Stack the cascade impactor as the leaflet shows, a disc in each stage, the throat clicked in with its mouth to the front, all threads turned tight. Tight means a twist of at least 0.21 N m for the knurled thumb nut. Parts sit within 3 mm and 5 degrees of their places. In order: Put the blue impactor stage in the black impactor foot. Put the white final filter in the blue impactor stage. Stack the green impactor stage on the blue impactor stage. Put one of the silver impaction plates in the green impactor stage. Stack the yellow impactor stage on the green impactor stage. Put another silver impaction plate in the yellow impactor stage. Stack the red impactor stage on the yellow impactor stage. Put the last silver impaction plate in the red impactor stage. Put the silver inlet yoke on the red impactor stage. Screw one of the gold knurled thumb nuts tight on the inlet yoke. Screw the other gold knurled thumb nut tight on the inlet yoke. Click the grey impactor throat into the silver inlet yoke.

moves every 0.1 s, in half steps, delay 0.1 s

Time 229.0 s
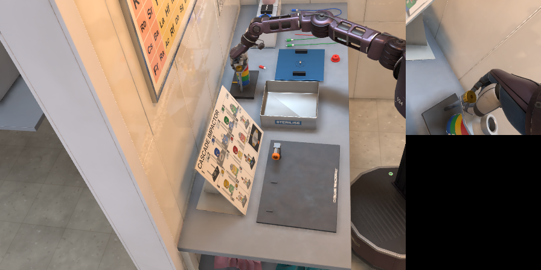C547 R495806634500600499402500479014t513521605i513560605m505537562r491534555l482533550e582759628

Rt502521492i504477492m500500498r500500498l500500498
Rt504534484i506465483m500500497
Rt505538480i507462479r500500497
R504498497500502500500m500500497l501500498
R504498499500504500500r500500498
R502498500500506500500m500500497r500500498l501500498
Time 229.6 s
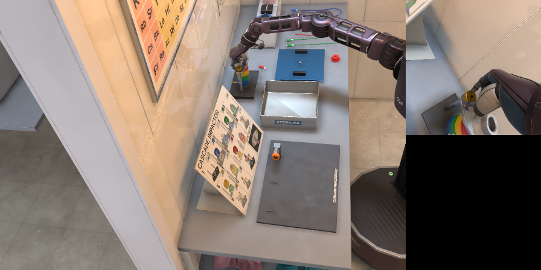C547 R495806634500600499402500479010t513524604i513557605m506537559r492534553l482533548e582759628

R502498500500506500500r500500498l500500498
R502498498500510500500
R502498500502512500500m500500498r500500498l500500498
R502498500502514500500
R502498500500518500500
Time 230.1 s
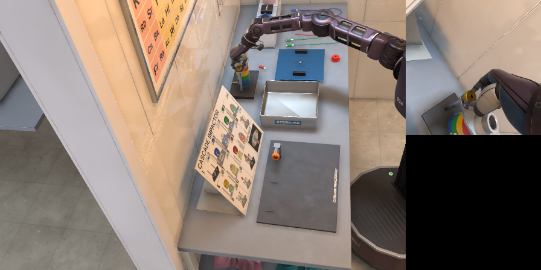C547 R495806634500600500401500486010t513524604i513557605m506537556r492534550l482533545e583758628

R502498498500524502500m500501498r500501498l500501499
R502498498500528502500
R502498500500532500500
R502498500500534500500
R502498500500532500500
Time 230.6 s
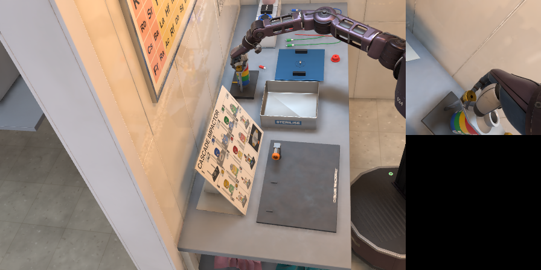C547 R495806634500600500400500507011t514524604i513557605m506538553r492534548l482534543e585757630

R502498500500528500500
R502496500500518500500
hold
hold
hold
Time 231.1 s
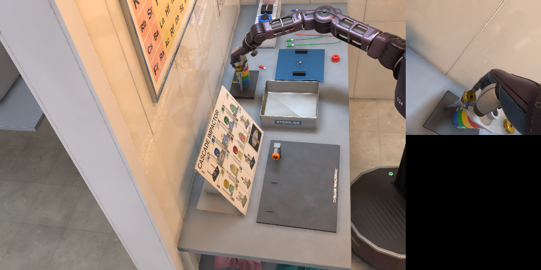C547 R495806634500600500404500526011t514524604i513557605m506538553r492534548l482534543e585755630

R502498500500516500500
R502498500500530500500
R502498500502538500500e492504491
R502498500502538500500
R502498500500538500500
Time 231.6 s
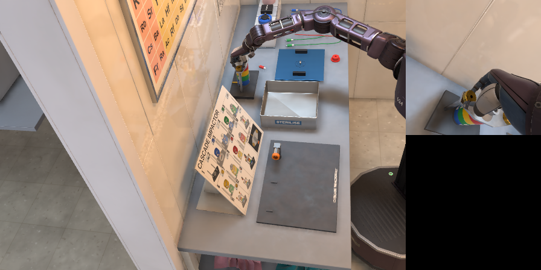C547 R495806634500600500409500542011t514524604i513557605m506538553r492534548l482534543e584755629

R502498500500536500500
R502496502500524500500
hold
R504498501
hold
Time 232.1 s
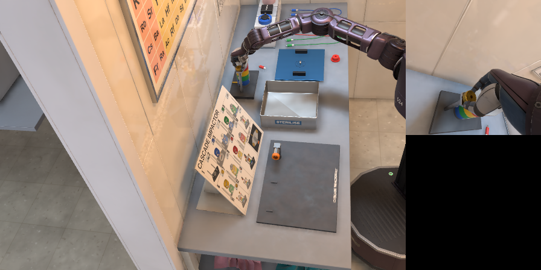C547 R495806634500600500422500562011t513524604i513557605m506538553r492534548l482534543e581755626

hold
R502498502500514500500
R504498501500526500500
R504498499502534500500
R504498501502534500500
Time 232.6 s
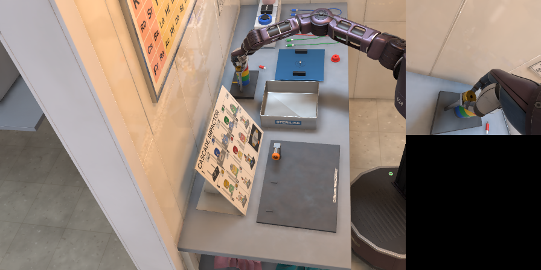C547 R495806634500600499427500569011t513524604i513557605m506538553r492534548l482534543e580755625

R504498501500534500500
R504498501500532498500
R504498501500522498500
hold
hold
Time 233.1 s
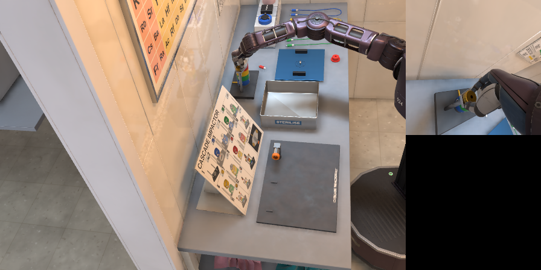C547 R495806634500600500447500585011t511524604i513557605m506538553r492534548l482534543e576755619

R505498503500512500500
R505498503500524500500
R506498501500532500500t508538479r500501499l500501499
R506498501500530500500
R506498501502520498500
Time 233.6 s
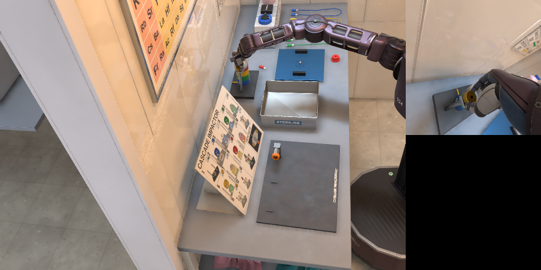C547 R495806634499600499460500592010t510524604i514556605m506538553r492535547l482534543e573755616

hold
R507498503500502500500t511538479i506464480r499501500
hold
hold
Rt512538478
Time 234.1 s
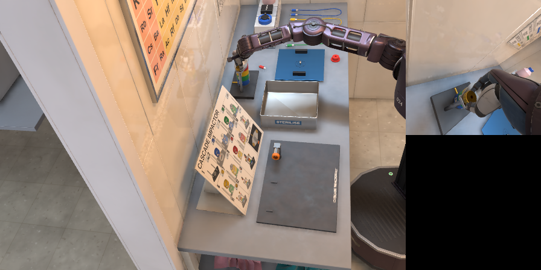C547 R495806634499600500468500595010t509524604i514556605m506538553r491536547l482535542e572756613

R506498501500494498500
R506498501500482498500e511492516
R504498501500472500500
R504498501500470500500
R504498501500476500500
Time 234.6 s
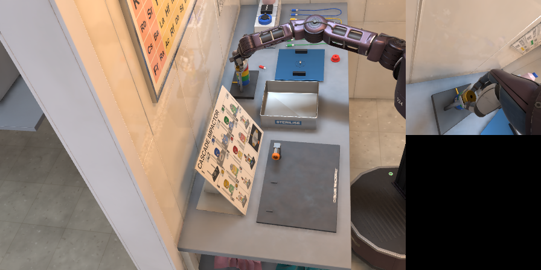C547 R495806634500600500458500591011t512524604i514556605m506538553r491536547l482535542e574755616

R502498502500486500500
hold
hold
R502498500
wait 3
R502498500500498500500t506534483i506469485
R502498500500496500500t502515495i501486496
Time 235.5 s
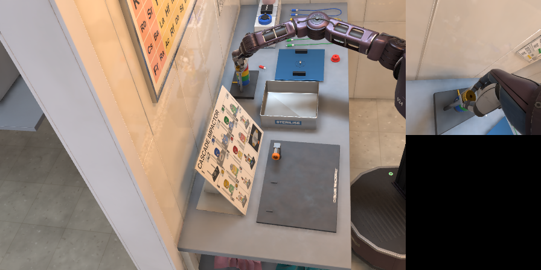C547 R495806634500600500448500586011t515524604i513557605m506538553r491536547l482535542e576754619

R502498500500496500500t500499500i500501500
R502498500500490500500t500498500i501503500
R502498500500462498500t500497500i501504500
R502498500500434498500
R504498499498418500500
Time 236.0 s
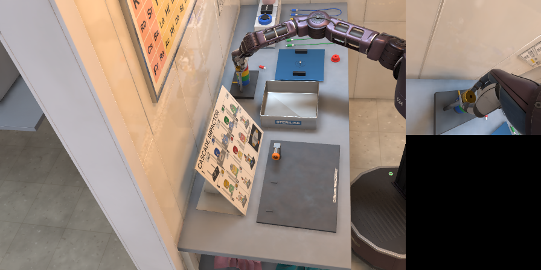C547 R495806634500600500438500579016t515520604i513559605m506538553r491536547l482535542e578755622

R504498497498414502500i500498500
R504498497498412502500t500497500m500499503r500499502l500499502
R502498498500412500500t499498500i500499500m500500505r500499503l500499503
R502498498500412500500m500500505
R501498496500420502500i500499500m500499504
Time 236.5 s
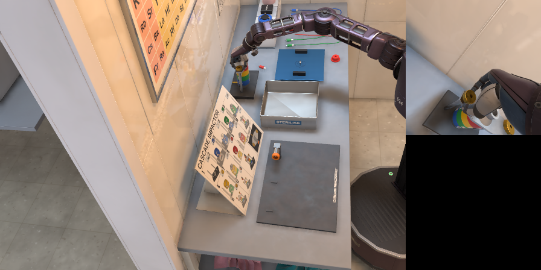C547 R495806635501600500401501517018t514518604i513560605m506537555r491535549l481534544e585758630

R501498496498448502500m500499502r500500502l500500501
R502498498500476502500
Rl501500501
R504498499500500500500
Rr500499501
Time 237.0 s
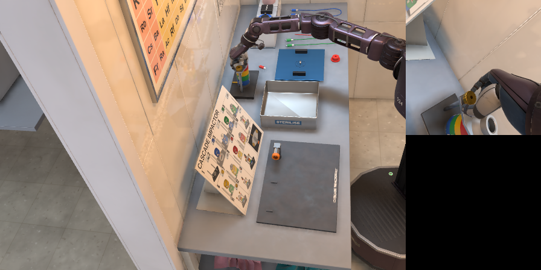C547 R495806634500600500402500478018t514517604i513560605m506537559r491535551l481534546e582761628

Rl500499501
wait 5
Rt499504500i500502500m500500503r500500503l501500503
hold
Rt499504500
Rt499504500l500500501
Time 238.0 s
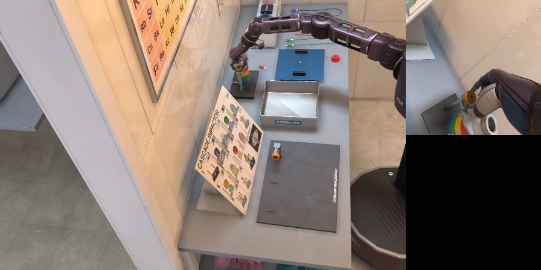C547 R495806634500600500402500478016t513521604i513562605m506537562r491534555l482533550e582761628

Ri500501500
Rt500502500i500498500
Rt501514496i501485497m500500499r500500499l500500499
Rt503528489i504472490m500500497r500500497l501500498
Rt505538480i506464482
Rm500500497l501500498
Rt505538479i501465481m500500497r500500498l501500498
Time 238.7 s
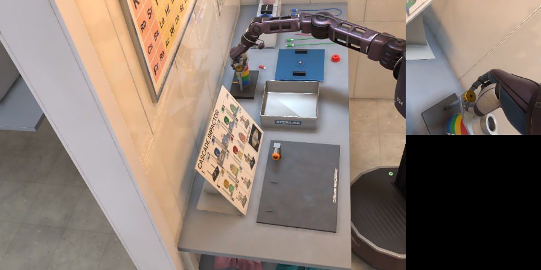C547 R495806634500600500402500479011t513524604i517558605m506537560r491534554l482533549e582761628

R502498500500502500500t508538480r500500498
R502498500500506500500t509538479m500500497r500500498l500500498
R502498500502508500500r500500498l500500498
R502498500502508500500
R502498500500510500500m500500498r500501498l500500498
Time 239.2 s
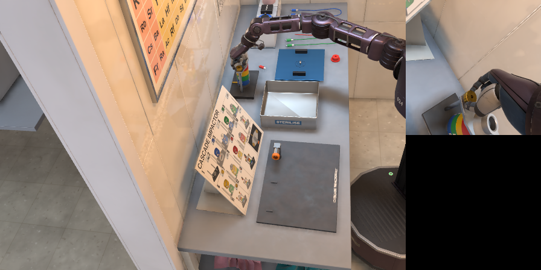C547 R495806634500600499402500481010t510525604i515557605m506537556r491534551l482533546e583761628

R500498500500514500500e506490501
R500498500500518500500
R502498500500520500500t511538479i504465482m500501499r500501498l500501499
R502498502500520500500
R500498502500516500500
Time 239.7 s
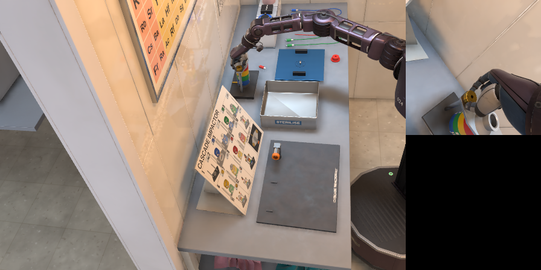C547 R495806634500600500400500493010t509525604i515557605m506537554r492535548l482533544e584759629

R501498504500510502500
hold
hold
R501498504502512500500
R501498504502522500500
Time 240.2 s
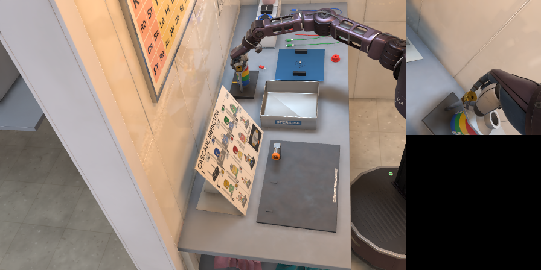C547 R495806634500600499400500500010t513525604i514557604m506538553r492535547l482534543e585759630

R503498504500528500500
R503498504500528500500
R503498506500520500500
hold
Rt510538478i505466482r500501500l500501500
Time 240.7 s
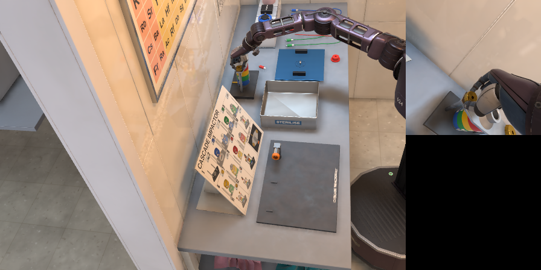C547 R495806633500600500402500518010t512525604i514557604m506538553r492535547l482534543e585758630

hold
hold
R503498506502514500500
R503498506502526500500
R503498506500522500500
